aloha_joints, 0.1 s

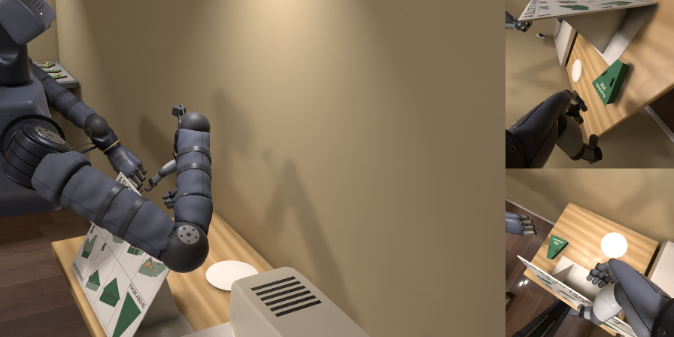R joints 59 40 -50 123 90 -99 76, 353 -76 294, -67 28 -69, 74 22 -64, 49, tips 15 15 124, 21 79 125, 4 79 125, -12 79 122, -28 81 110. L joints 68 90 -104 133 48 -25 -28, 382 299 132, 47 22 -86, -22 97 12, 31, tips 16 -15 107, 16 -79 108, 6 -43 75, -10 -41 66, -21 -39 59. Torso joints 835. Camera 0 -1330 926, 40 83 -39, 91 -41 6
[1.178, 1.570, -1.813, 2.316, 0.834, -0.432, -0.489, 0.32, 0.016, -0.015, 0.107, 0.016, -0.079, 0.108, 0.006, -0.043, 0.075, -0.010, -0.041, 0.066, -0.021, -0.039, 0.059, 1.025, 0.698, -0.877, 2.149, 1.573, -1.723, 1.330, 0.51, 0.015, 0.015, 0.124, 0.021, 0.079, 0.125, 0.004, 0.079, 0.125, -0.012, 0.079, 0.122, -0.028, 0.081, 0.110, 0.835]

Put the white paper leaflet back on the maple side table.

[1.179, 1.570, -1.813, 2.316, 0.833, -0.433, -0.488, 0.32, 0.015, -0.015, 0.107, 0.016, -0.078, 0.108, 0.006, -0.043, 0.074, -0.010, -0.041, 0.066, -0.022, -0.039, 0.059, 1.070, 0.723, -0.837, 2.072, 1.634, -1.764, 1.257, 0.59, 0.015, 0.011, 0.124, 0.021, 0.082, 0.125, 0.004, 0.082, 0.125, -0.013, 0.084, 0.122, -0.028, 0.084, 0.110, 0.835]
